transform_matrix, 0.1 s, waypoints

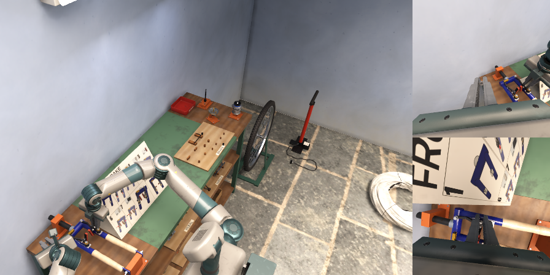R 664 -52 118, 14 -4 -99, -99 -4 -14, 11. L 662 202 320, 79 -25 -56, -30 -96 0, 11. Base. Camera -173 645 1568, 30 -69 -66, -89 -45 6
right matrix: 0.034 -0.989 0.142 0.664 -0.998 -0.040 -0.044 -0.052 0.050 -0.140 -0.989 0.118; gripper: 0.011
left matrix: 0.533 -0.295 0.793 0.662 -0.163 -0.955 -0.246 0.202 0.830 0.002 -0.557 0.320; gripper: 0.011
base: 0.000 0.000 0.000

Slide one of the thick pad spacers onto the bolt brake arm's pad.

right matrix: 0.025 -0.989 0.142 0.664 -0.998 -0.033 -0.056 -0.052 0.060 -0.141 -0.988 0.118; gripper: 0.021
left matrix: 0.539 -0.290 0.791 0.662 -0.161 -0.957 -0.241 0.202 0.827 0.002 -0.563 0.320; gripper: 0.000
